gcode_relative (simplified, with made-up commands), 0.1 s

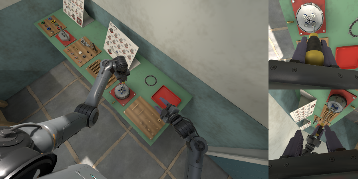R 468 6 1133, 45 72 -54, -79 4 -61, 52. L 523 315 1043, 0 2 -100, 85 -53 -1, 31. Base. Head 31 67. Camera 210 30 1837, 34 20 -92, 52 -86 0

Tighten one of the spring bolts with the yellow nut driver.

T2 G91 G1 X0.3 Y0.2 Z0.3 A-0.2 B-0.1 C12.7 S0.0
